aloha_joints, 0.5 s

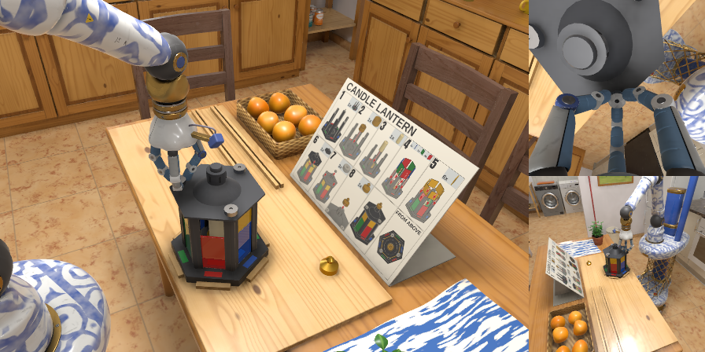R joints -1 11 2 115 0 54 -161, 441 19 211, 0 0 -100, -96 28 0, 18, tips 0 -18 144, 16 8 144, -13 8 143. Torso joints 499. Base. Camera -13 -537 763, 63 48 -61, 62 -78 3
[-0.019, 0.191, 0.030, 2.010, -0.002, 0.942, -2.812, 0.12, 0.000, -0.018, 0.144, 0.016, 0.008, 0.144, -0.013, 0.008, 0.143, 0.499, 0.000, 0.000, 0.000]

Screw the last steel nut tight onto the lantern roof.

[-0.018, 0.190, 0.031, 2.009, -0.002, 0.945, -2.811, 0.02, 0.000, 0.003, 0.132, -0.015, -0.009, 0.120, 0.014, -0.005, 0.124, 0.499, 0.000, 0.000, 0.000]
